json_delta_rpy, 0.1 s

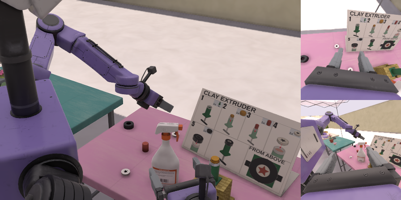R 335 -192 366, 14 99 -7, 99 -13 8, 94. L 539 293 247, 76 15 -64, 19 -98 1, 49. Base. Camera 44 -737 875, 34 81 -47, 92 -39 0

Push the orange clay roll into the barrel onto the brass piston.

{"left": {"position": {"x": -7.2, "y": 11.1, "z": -19.0}, "rotation": {"roll": -0.2, "pitch": 0.0, "yaw": 0.7}}}
